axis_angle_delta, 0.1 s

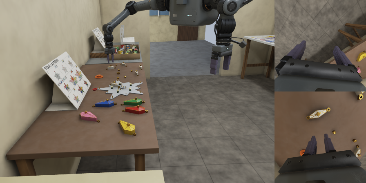R 338 -619 95, 0 0 -100, -93 37 0, 29. L 300 450 244, 0 0 -100, 100 0 0, 94. Base. Camera 1183 987 545, -53 -75 -39, -81 59 -4

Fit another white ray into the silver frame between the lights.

right position: -2.2 -4.6 -0.8; rotation: -0.07 0.04 1.00 6.5
left position: 0.0 0.0 0.0
base: 0.0 0.0 0.0
